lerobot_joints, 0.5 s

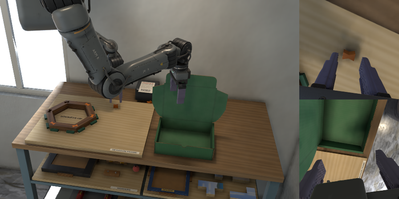R joints 15 -9 -30 80 -1 -97 32, 463 13 271, 0 0 -100, 0 -100 0, 94. L joints -14 38 -24 85 -40 -46 -31, 244 339 67, 0 0 -100, 99 -15 0, 40. Torso joints 734. Base. Camera 64 -1164 1007, 20 83 -53, 98 -21 3
{"right_j1.pos": 15.3, "right_j2.pos": -9.3, "right_j3.pos": -29.9, "right_j4.pos": 79.6, "right_j5.pos": -1.2, "right_j6.pos": -97.5, "right_j7.pos": 32.4, "right_grip.pos": 100, "left_j1.pos": -13.8, "left_j2.pos": 38.0, "left_j3.pos": -24.0, "left_j4.pos": 84.6, "left_j5.pos": -40.1, "left_j6.pos": -45.9, "left_j7.pos": -31.2, "left_grip.pos": 42, "t1.pos": 734.2, "forward.pos": 0.0, "left.pos": 0.0, "turn_left.pos": 0.0}

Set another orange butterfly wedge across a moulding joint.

{"right_j1.pos": 15.3, "right_j2.pos": -9.3, "right_j3.pos": -29.9, "right_j4.pos": 79.6, "right_j5.pos": -1.2, "right_j6.pos": -97.5, "right_j7.pos": 32.4, "right_grip.pos": 100, "left_j1.pos": -11.7, "left_j2.pos": 36.0, "left_j3.pos": -26.6, "left_j4.pos": 78.6, "left_j5.pos": -35.9, "left_j6.pos": -43.4, "left_j7.pos": -34.7, "left_grip.pos": 0, "t1.pos": 734.2, "forward.pos": 0.0, "left.pos": 0.0, "turn_left.pos": 0.0}
